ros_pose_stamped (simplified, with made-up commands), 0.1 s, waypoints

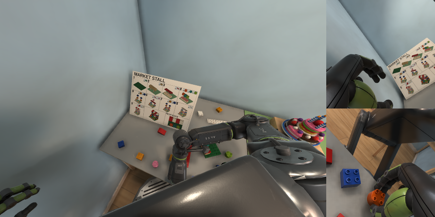R 139 -120 22, 0 1 -100, -90 44 1, 26, tips 15 25 125, 24 67 126, 6 67 126, -10 40 66, -21 39 59. L 198 303 271, 55 -54 -64, -45 46 -77, 42, tips 15 -18 124, 24 -76 126, 6 -75 125, -10 -40 66, -21 -39 59. Base. Head -19 51. Camera 91 -24 637, 60 -21 -77, -32 -95 0
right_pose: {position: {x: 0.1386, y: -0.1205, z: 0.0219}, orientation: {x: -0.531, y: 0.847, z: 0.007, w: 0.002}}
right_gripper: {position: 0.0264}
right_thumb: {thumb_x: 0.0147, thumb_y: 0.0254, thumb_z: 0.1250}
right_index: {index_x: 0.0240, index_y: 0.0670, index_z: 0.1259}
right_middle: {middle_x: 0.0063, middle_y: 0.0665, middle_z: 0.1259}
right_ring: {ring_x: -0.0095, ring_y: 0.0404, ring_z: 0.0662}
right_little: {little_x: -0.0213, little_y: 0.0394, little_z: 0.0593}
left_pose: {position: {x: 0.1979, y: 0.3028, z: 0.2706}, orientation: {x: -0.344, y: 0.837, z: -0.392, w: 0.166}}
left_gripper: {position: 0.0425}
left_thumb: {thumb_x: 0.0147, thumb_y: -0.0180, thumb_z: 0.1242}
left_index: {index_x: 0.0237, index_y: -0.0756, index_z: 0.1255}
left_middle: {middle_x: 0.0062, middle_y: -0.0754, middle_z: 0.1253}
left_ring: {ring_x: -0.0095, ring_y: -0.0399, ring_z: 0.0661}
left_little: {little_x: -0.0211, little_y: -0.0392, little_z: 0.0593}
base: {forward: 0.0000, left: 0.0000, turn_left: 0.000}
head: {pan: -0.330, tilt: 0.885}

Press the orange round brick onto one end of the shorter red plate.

right_pose: {position: {x: 0.1388, y: -0.1206, z: 0.0218}, orientation: {x: -0.531, y: 0.847, z: 0.006, w: 0.002}}
right_gripper: {position: 0.0091}
right_thumb: {thumb_x: 0.0187, thumb_y: 0.0581, thumb_z: 0.1122}
right_index: {index_x: 0.0221, index_y: 0.0536, index_z: 0.1209}
right_middle: {middle_x: 0.0054, middle_y: 0.0534, middle_z: 0.1199}
right_ring: {ring_x: -0.0095, ring_y: 0.0404, ring_z: 0.0631}
right_little: {little_x: -0.0213, little_y: 0.0394, little_z: 0.0573}
left_pose: {position: {x: 0.1984, y: 0.3025, z: 0.2707}, orientation: {x: -0.347, y: 0.838, z: -0.388, w: 0.163}}
left_thumb: {thumb_x: 0.0147, thumb_y: -0.0171, thumb_z: 0.1242}
left_index: {index_x: 0.0242, index_y: -0.0763, index_z: 0.1255}
left_middle: {middle_x: 0.0061, middle_y: -0.0752, middle_z: 0.1253}
left_ring: {ring_x: -0.0095, ring_y: -0.0399, ring_z: 0.0663}
left_little: {little_x: -0.0208, little_y: -0.0393, little_z: 0.0584}
base: {forward: -0.0002, left: 0.0000, turn_left: 0.000}
head: {pan: -0.325, tilt: 0.885}
